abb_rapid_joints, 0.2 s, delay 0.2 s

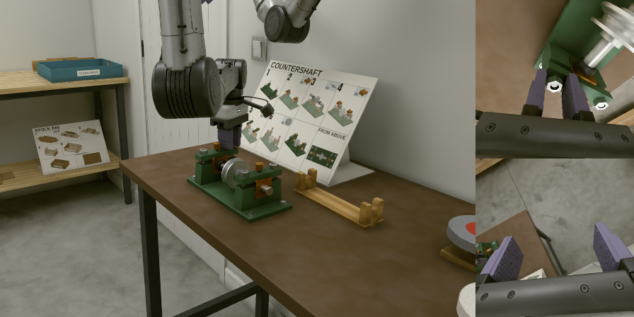R joints 35 1 8 94 48 -108 127, 593 -162 454, 25 72 -64, 94 -34 -1, 94. L joints -13 5 -47 104 -6 -91 67, 197 6 104, 0 0 -100, -35 94 0, 24. Torso joints 753. Base. Camera -651 594 437, 76 -55 -34, -58 -81 2
T_ROB_R: MoveAbsJ [35.2,0.8,7.7,94.4,47.8,-108.2,127.4], vmax, fine, tool0;
T_ROB_R: g_MoveTo 94.0;
T_ROB_L: MoveAbsJ [-13.1,5.2,-46.9,104.0,-5.8,-91.4,67.2], vmax, fine, tool0;
T_ROB_L: g_MoveTo 24.1;
Set_torso [752.8];
Set_base [0.0,0.0,0.0];

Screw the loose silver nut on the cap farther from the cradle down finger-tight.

T_ROB_R: MoveAbsJ [35.2,0.8,7.7,94.4,47.7,-108.1,127.4], vmax, fine, tool0;
T_ROB_L: MoveAbsJ [-23.5,-7.4,-32.1,103.8,-18.2,-87.3,102.3], vmax, fine, tool0;
Set_torso [753.7];
